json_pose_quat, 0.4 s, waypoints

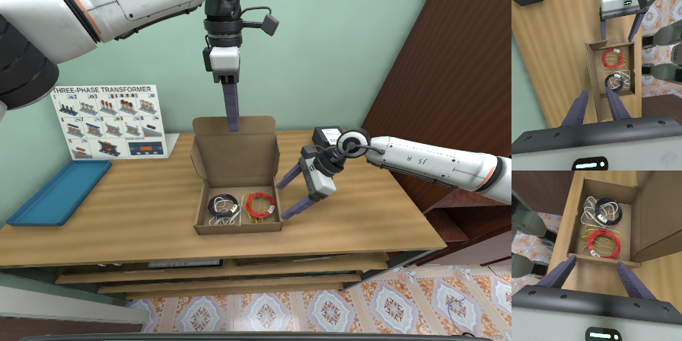R 450 -87 71, -2 51 -86, 100 5 0, 100. L 550 57 292, 1 0 -100, -100 -4 -1, 44. Base. Head 0 47. Camera 148 0 531, 68 0 -73, 0 -100 0
{"right": {"position": [0.450, -0.087, 0.071], "rotation": [0.193, -0.665, -0.698, -0.185], "gripper": 0.100}, "left": {"position": [0.550, 0.057, 0.292], "rotation": [0.003, -0.722, 0.691, -0.005], "gripper": 0.044}, "base": [0.000, 0.000, 0.000], "head": [0.001, 0.821]}

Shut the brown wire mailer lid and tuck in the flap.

{"right": {"position": [0.450, -0.087, 0.061], "rotation": [0.187, -0.667, -0.699, -0.179]}, "left": {"position": [0.554, 0.058, 0.291], "rotation": [0.003, -0.723, 0.691, -0.004]}, "head": [0.002, 0.819]}
